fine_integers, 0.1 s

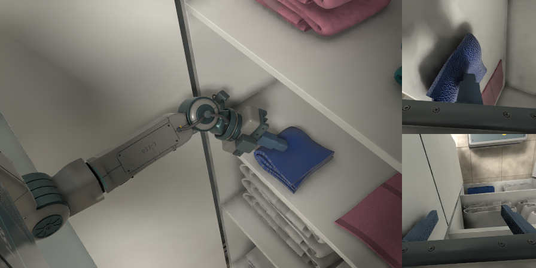R 475 -240 941, 0 0 -100, 0 100 0, 110. L 650 213 895, 67 -44 -60, 50 -34 80, 0. Camera 188 -330 1759, 30 59 -75, 81 -57 -13
47473,-24003,94056,-2,-31398,15,11000,64958,21263,89468,20033,10647,5398,0

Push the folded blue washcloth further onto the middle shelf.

47467,-23985,94057,-1,-31407,10,11000,64882,21153,89107,20043,10654,5399,0
